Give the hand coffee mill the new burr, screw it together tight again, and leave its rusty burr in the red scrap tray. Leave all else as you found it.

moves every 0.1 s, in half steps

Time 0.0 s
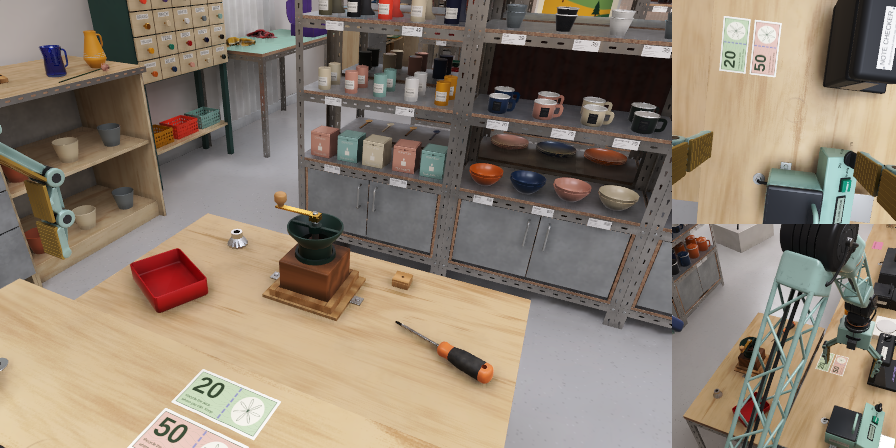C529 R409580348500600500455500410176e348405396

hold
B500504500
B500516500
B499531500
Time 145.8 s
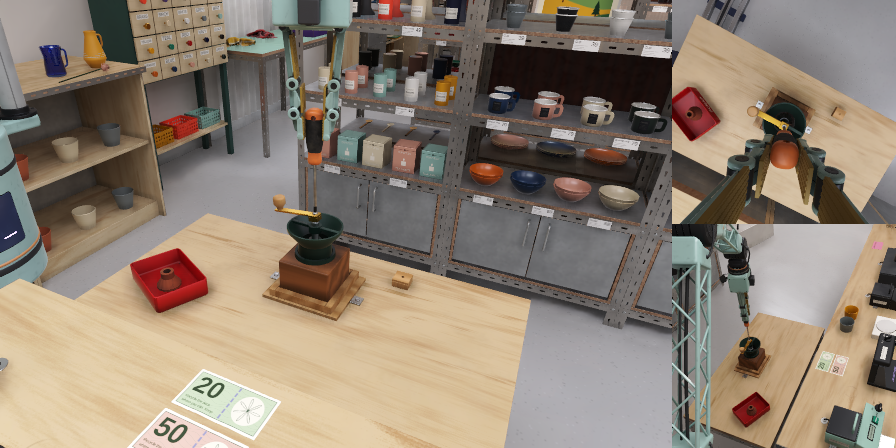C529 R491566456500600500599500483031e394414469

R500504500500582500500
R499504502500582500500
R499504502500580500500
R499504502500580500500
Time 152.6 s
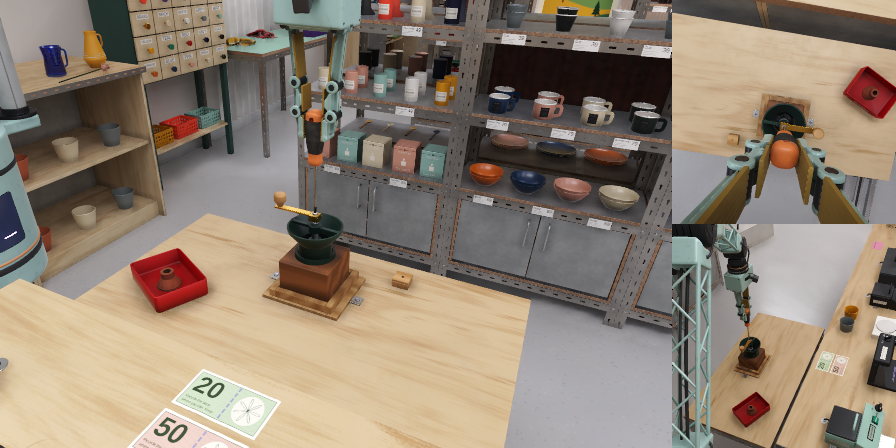C529 R491567457499600500412499548031e396415469

R501510498499584498500
R501510498499570498500
R501510498499538498500
hold
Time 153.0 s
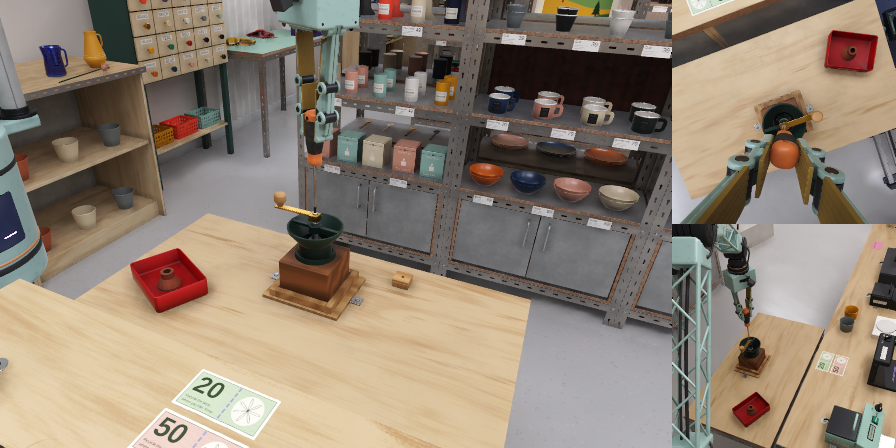C529 R491567457500600500441499580031e396415469

hold
R500498500498500499500
R501486498498492499507
R503472497498482499500
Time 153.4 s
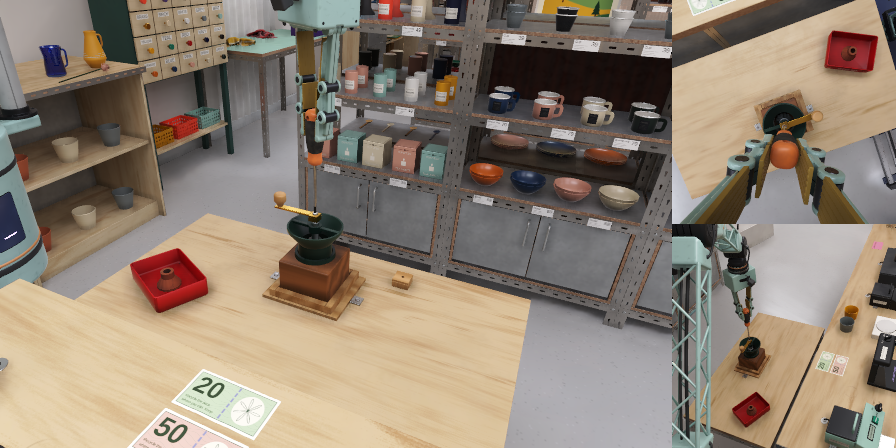C529 R492566456499600500439500579031e395415469

R508468494498472499500
R526484482498454501500
R539504471497436503500
R542520468497426503500
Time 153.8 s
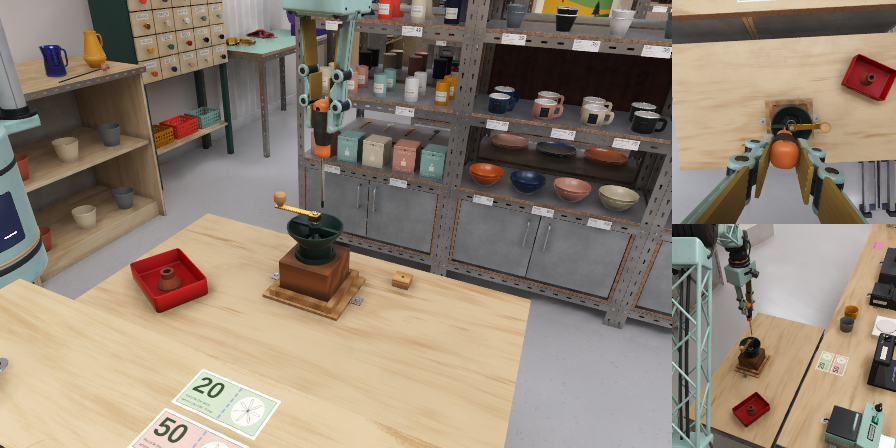C529 R495561454499600499419500559031e397416468

R537526471496422501500
R533528476495422497500
R530530479495422497500
R526528480495422497500
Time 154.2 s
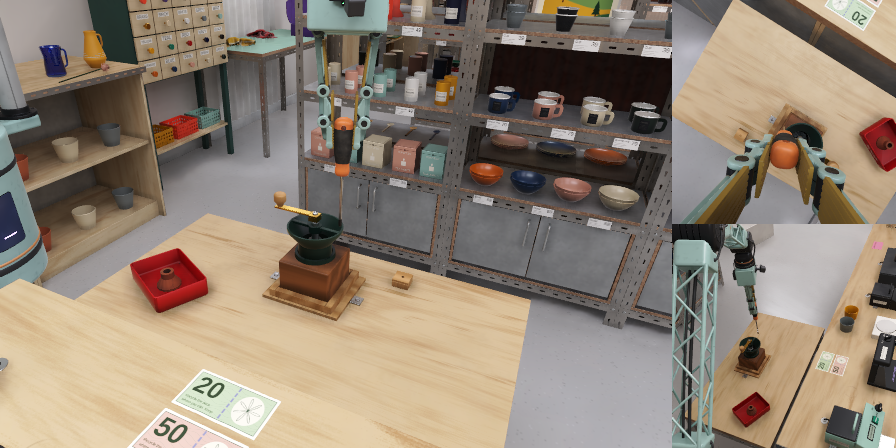C529 R504568447500600495400499496031e404423466

R524526480497422497500
R524526481497422497500
R523524483495424497500
R523522485495428497500
